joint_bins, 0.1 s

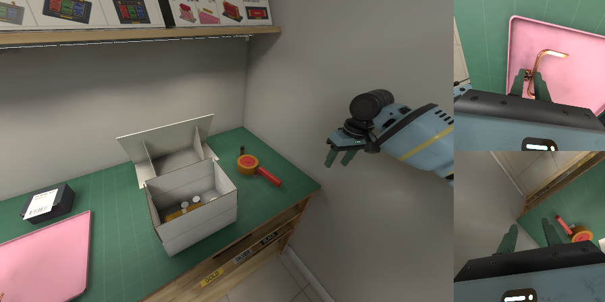R joints 85 53 -58 83 76 -104 21, 530 -399 245, 3 0 -100, -8 100 0, 50. L joints 89 104 -113 99 88 -52 -71, 211 636 41, 1 0 -100, 91 42 1, 20. Torso joints 491. Base. Camera 134 -5 627, 78 -5 -62, -6 -100 0

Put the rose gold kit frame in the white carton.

128 128 128 128 128 128 128 116 129 130 136 139 124 117 137 0 128 128 128 128
